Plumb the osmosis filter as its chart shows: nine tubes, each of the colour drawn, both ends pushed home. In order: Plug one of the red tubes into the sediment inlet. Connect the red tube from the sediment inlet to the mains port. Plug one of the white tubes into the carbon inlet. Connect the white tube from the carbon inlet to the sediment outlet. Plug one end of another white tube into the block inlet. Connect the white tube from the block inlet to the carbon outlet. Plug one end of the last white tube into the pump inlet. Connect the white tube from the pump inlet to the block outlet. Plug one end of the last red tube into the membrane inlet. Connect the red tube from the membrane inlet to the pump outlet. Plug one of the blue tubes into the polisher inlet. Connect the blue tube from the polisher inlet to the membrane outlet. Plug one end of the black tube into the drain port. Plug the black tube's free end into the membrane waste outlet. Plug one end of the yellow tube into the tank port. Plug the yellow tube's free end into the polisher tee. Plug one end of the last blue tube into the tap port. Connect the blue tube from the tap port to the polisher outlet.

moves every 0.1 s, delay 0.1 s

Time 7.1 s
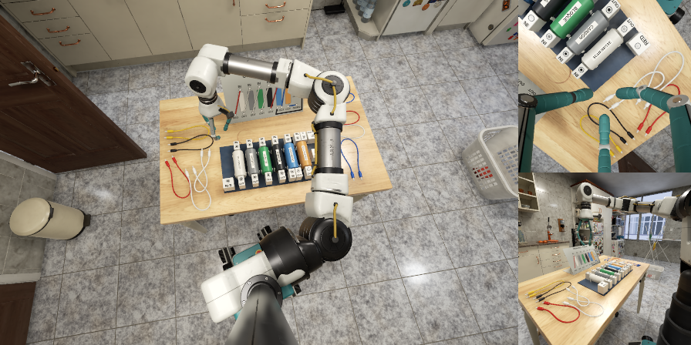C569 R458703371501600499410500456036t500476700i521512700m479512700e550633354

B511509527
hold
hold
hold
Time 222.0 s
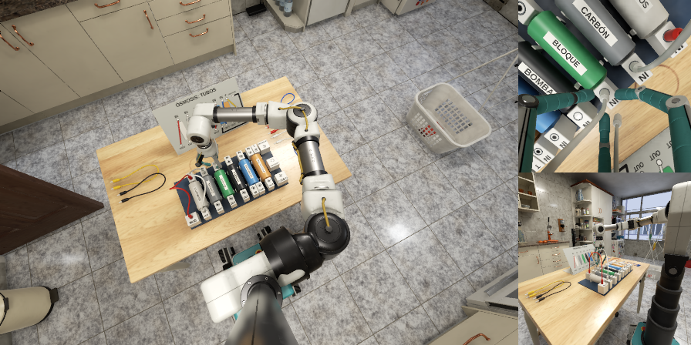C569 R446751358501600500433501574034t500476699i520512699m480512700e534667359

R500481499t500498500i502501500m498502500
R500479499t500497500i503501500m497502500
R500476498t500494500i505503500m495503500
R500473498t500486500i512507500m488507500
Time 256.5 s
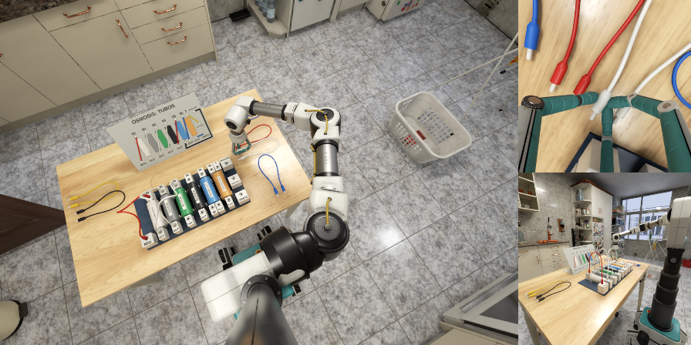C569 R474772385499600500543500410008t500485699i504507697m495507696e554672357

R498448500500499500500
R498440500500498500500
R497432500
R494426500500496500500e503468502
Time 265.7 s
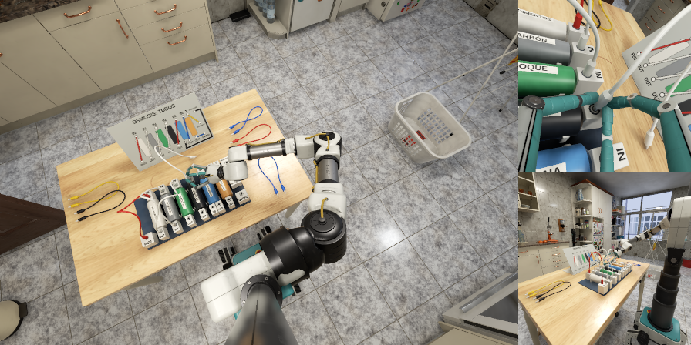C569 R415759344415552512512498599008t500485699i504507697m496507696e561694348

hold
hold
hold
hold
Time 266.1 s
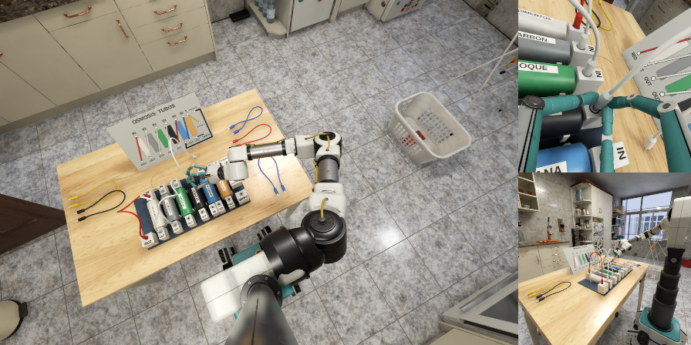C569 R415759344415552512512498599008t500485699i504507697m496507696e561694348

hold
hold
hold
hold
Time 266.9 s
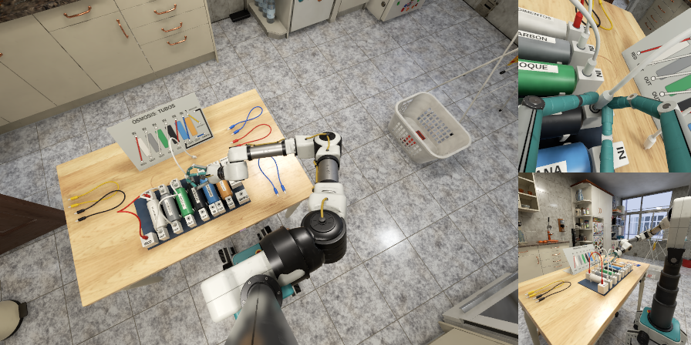C569 R416759344415552512512497599008t500485699i504508697m496507696e561694348

R501506499504500499500e500501500
R502508500e499500501
R502509501e499499501
Re500500500
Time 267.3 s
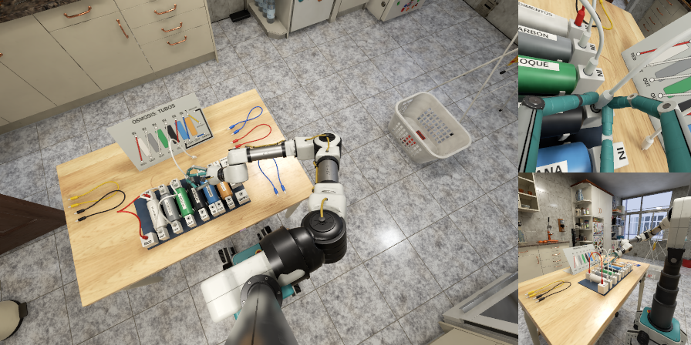C569 R415759344415551514512493599008t500485699i504508697m496507696e561695348

hold
hold
Ri483484490
hold
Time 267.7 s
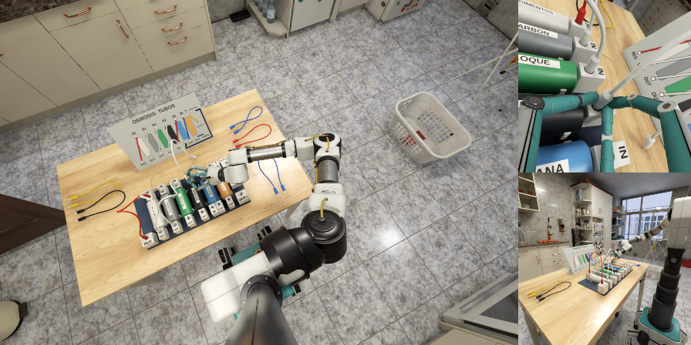C569 R416760344415551514512493599008t500485699i504508697m496507696e561695348

hold
hold
hold
R499500500499500497500
R498498500498500495500
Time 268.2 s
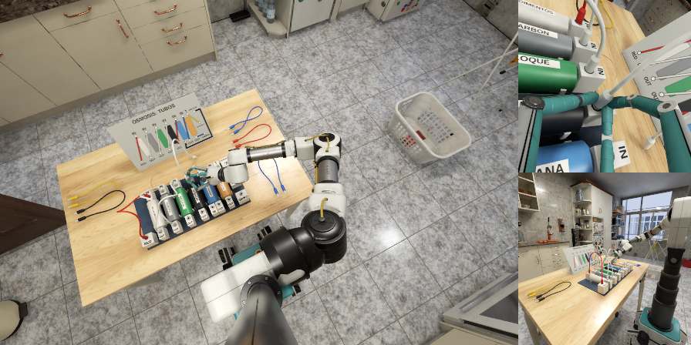C569 R415760344415551514512493599007t500485699i504507697m496507696e561695348

R497500500498500493500
R497503500498500492500
R498507500
R499510500499500496500
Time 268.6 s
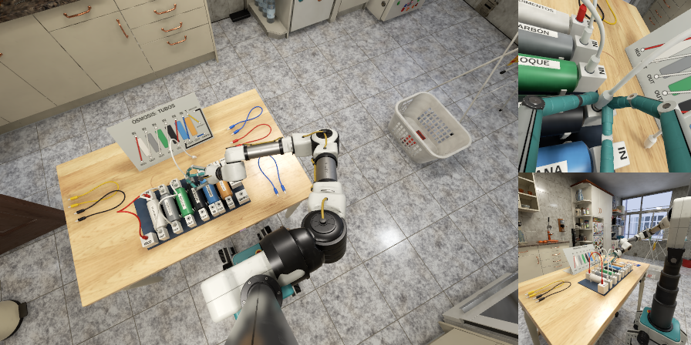C569 R415760344418556512511495599007t500485699i504507697m496507696e558691350

hold
hold
hold
hold
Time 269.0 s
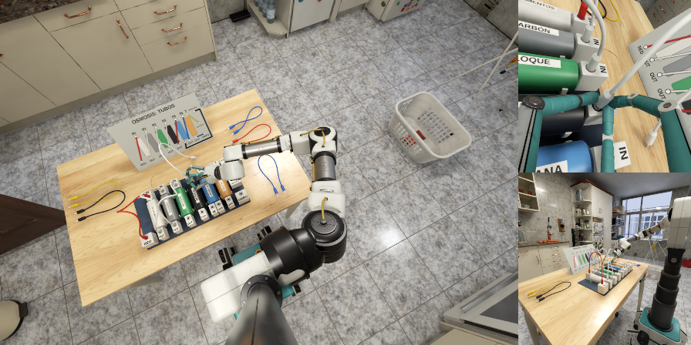C569 R414761344419558512511495599008t500485699i505507697m498507696e556690351

hold
hold
R499504499
R499501499500500498500
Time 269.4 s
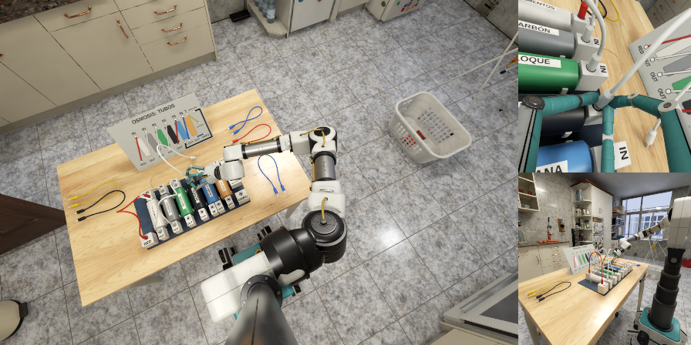C569 R414761344419558512511496599008t500485699i505507697m498507695e555690351

R498500499500500494500
R498500500499500491500
R498502500499500490500t500522492i482485491
R498505500499500492500
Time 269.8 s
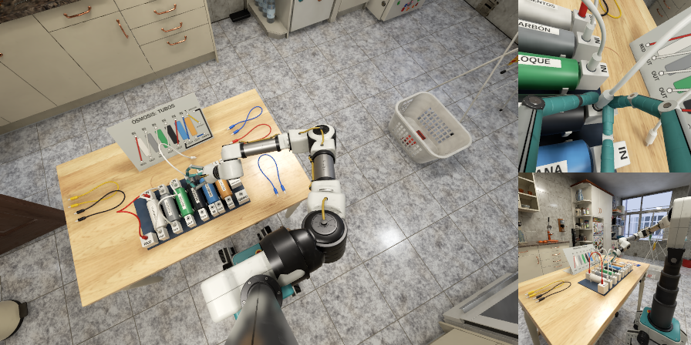C569 R414761344423563511511496599008t500485699i505507697m497507696e552686353

R498509500500500494500
R499511500
R499512500
hold
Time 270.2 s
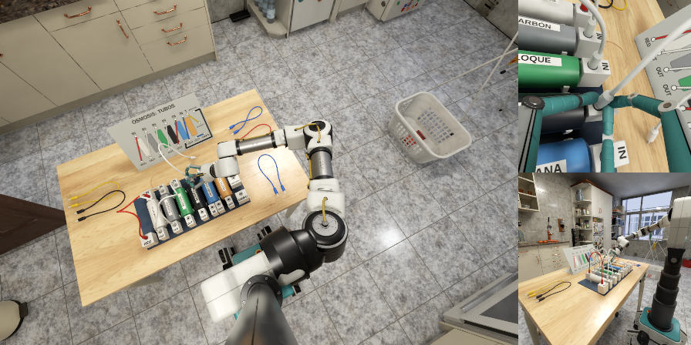C569 R414761344426566511510496599008t500486699i505507697m498507695e550685354

Ri481485490
Ri480485489m513486493
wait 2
R500503500t500535484i465476478m528478482
R500500500t500533485i466477479
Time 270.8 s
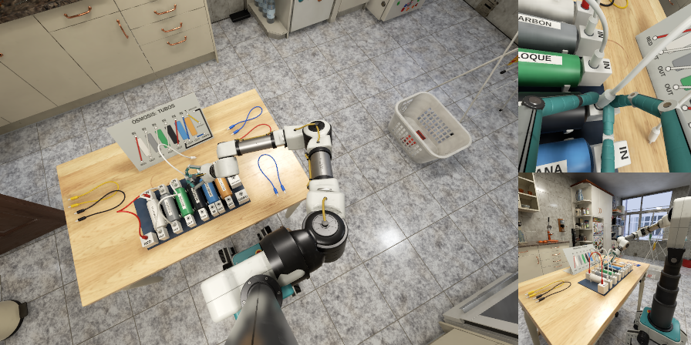C569 R414762344426567510510496599008t500486699i506507697m499507695e550685354

R499499500t500511496i488492494m510492495
Rt500499500i501500500m499500500
Rt500498500i502501500m499501500
Rt500498500i502501500m498501500
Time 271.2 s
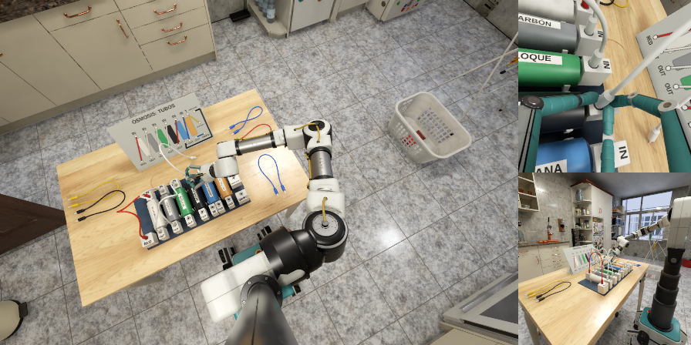C569 R415762344427568511510496599009t500484698i507508697m498507695e550685354

hold
R500498499
R500491498500500497500
R499482497499500493500
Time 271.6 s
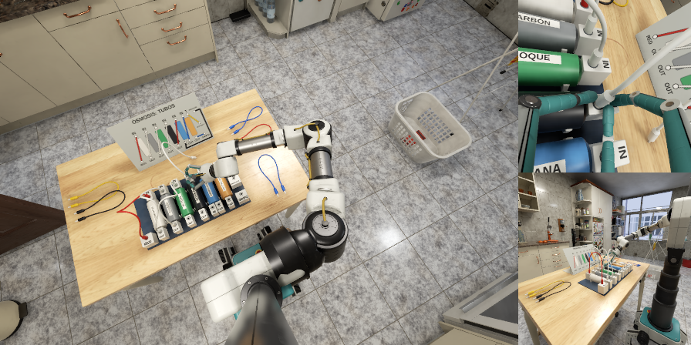C569 R415762344427568511510496599013t500482699i509509697m496508695e550685354

R496474496498500484500
R494471496497500476500
R493473496496500469500t500501500
R493478497495500467500
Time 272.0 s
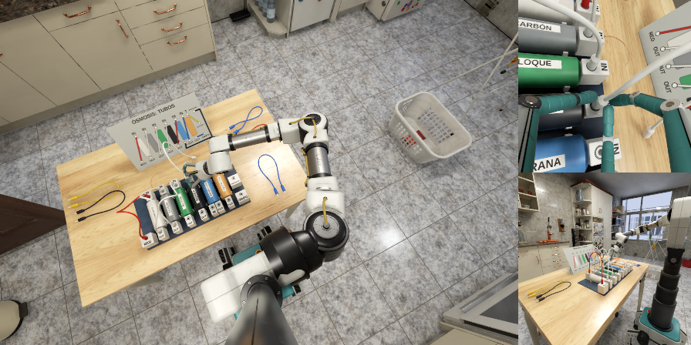C569 R414756343437577510510496599013t500482699i509509697m496508695e543676357

R492485497495500466500i504501501m495501502
R492491498495500467500t500499500i505501501m492501503
R491495498495500467500t500499501i506501502m490501504
R492496499496500469500t500500501i501498501m495499503
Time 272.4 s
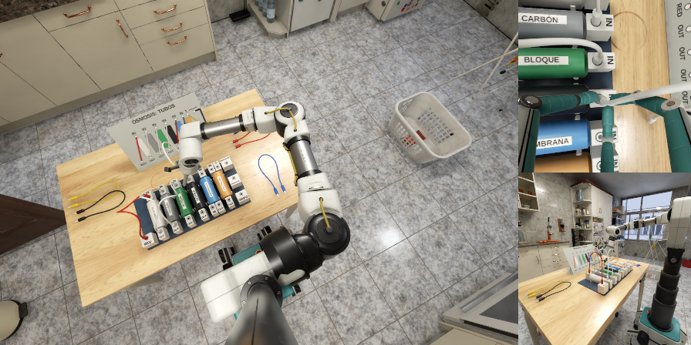C569 R415752343471596504509498600016t500483698i511509698m492509697e521664358

R494497498497500477500t500503501i499497501m500498502
Rt500504500i497497500
Rt500505500i496498500m504497500
Rt500505500i496498500m505497500
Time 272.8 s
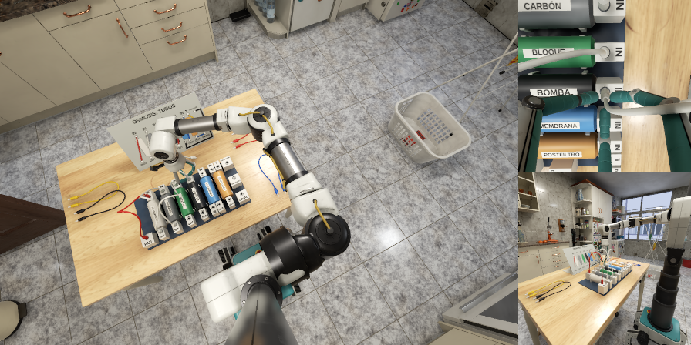C569 R415751342500600500509500600016t500485700i512507699m488507700e503662352

Rt500505500i496498500m505497500
Rt500505500i496498500m505497500
Rt500505500i496498500m505497500
Rt500505500i496497500m505497500
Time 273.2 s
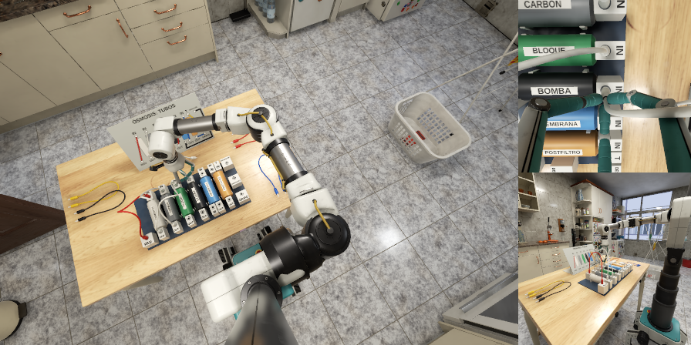C569 R416751343500600500509500600004t500492699i509505700m493504700e502661352

Rt500505500i495497500m506497499
Rt500506500i494497500m503498499
Rt500504499i493496499
Rt500513495i484491493m516490493
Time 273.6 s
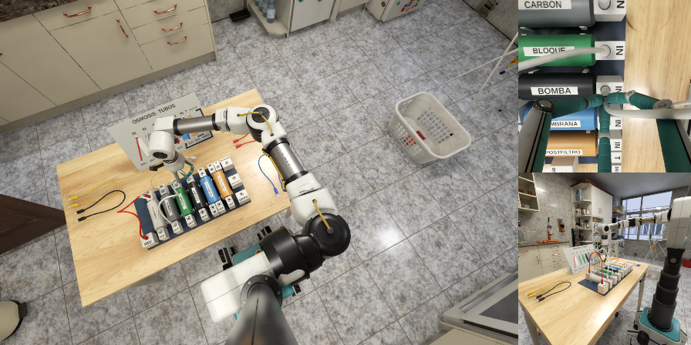C569 R415751343500600500509500600003t500493701i509505701m493504701e502661352

Rt500532483i459476475m541475475
Rt500549470i441466453m559465453
Rt500554465i436464445m564462444
Rm564462445
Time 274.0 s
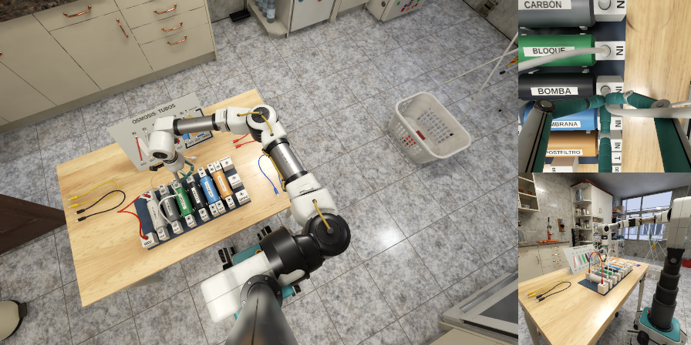C569 R415751343500600500509500600000t500495700i507503700m494505700e502661352

R500504499t500552466i438465447
R500509499
R500515499
R501521499m563462447
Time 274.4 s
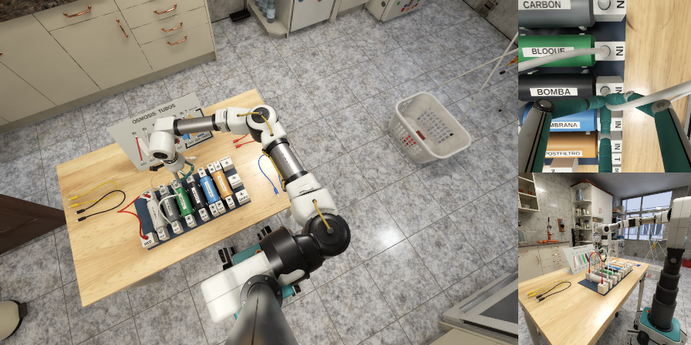C569 R415752343500600500509500600000t500496699i506503700m494505699e502662352

R502526499
R503528499i439465450
R502524500t500550471i441467453m561464452
Rt500546476i445469461m557466460
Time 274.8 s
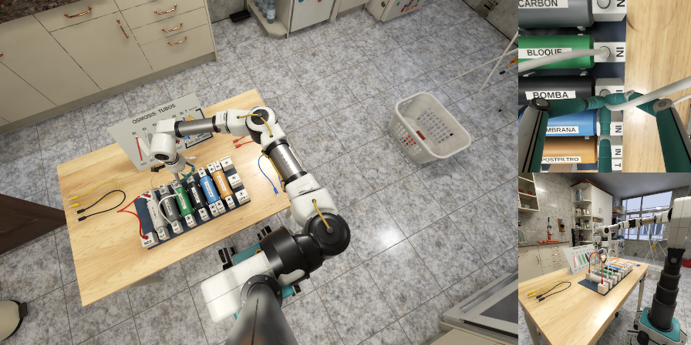C569 R414755344499600500509500600000t500495696i506502697m494504697e501664353

Rt500542480i450472467m552469466
R502521500t500537484i455475473m547472472
R502512499t500533487i460478478m542475477
R501504499t500528490i466481483m536478482
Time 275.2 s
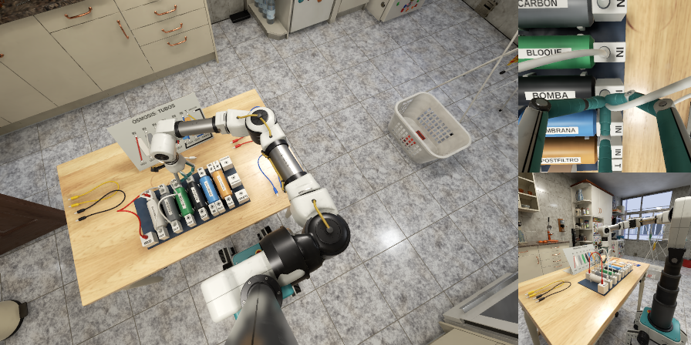C569 R413755344499600501509499600000t500495697i506502698m494505698e500664354

R501503500t500522492i472484487m530480486
Rt500517495i478487491m524484491
R501505500i477487490m525484490
Rt500519493i476487489m526483489
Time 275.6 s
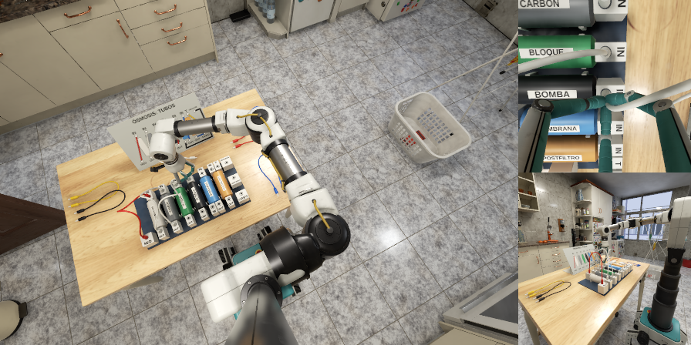C569 R414754343500600500509500600001t500496698i507503699m494506699e501663353

Rt500520492i474486487m528482487
Rt500521491i473485486m529481486
Rt500522491i472484486m530481486
R501506500t500523490i470484484m532480484
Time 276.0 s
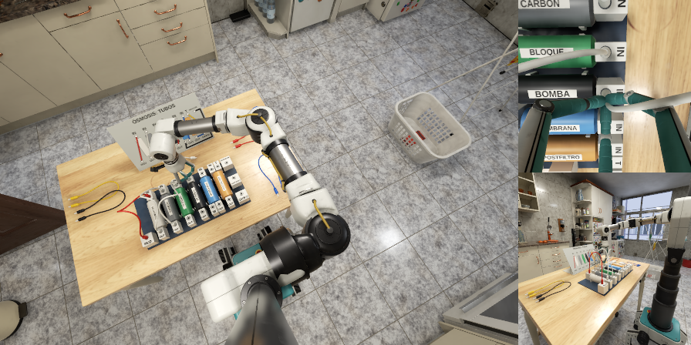C569 R415754343500600500509500600001t500496699i507503700m494505700e501663353

R501502500t500524490i469483484m533479484
R501496500t500525489i468482483m534479482
R501495500t500526489i467482482m535478482
Rt500528488i465481481m536477481
